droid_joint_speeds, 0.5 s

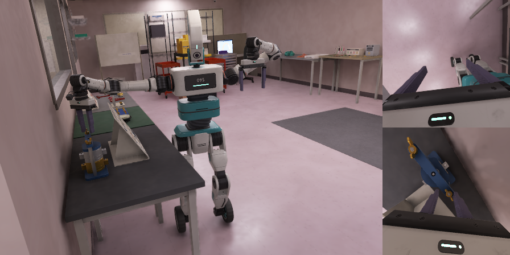R joints 110 78 -91 54 -98 107 11, 379 -682 1067, 0 0 -100, -60 -80 0, 47. L joints 152 61 -115 119 129 -103 55, 313 275 1173, 0 0 -100, 0 -100 0, 128. Torso joints 385. Base. Camera 1837 -433 1498, -93 19 -32, 23 97 -7

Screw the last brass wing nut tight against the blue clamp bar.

[-0.03, 0.00, -0.01, -0.05, -0.01, -0.04, -0.06, 0.95, 0.00, 0.00, 0.00, 0.00, 0.00, 0.00, 0.00, 0.00, 0.000, 0.000, 0.000, 0.000]
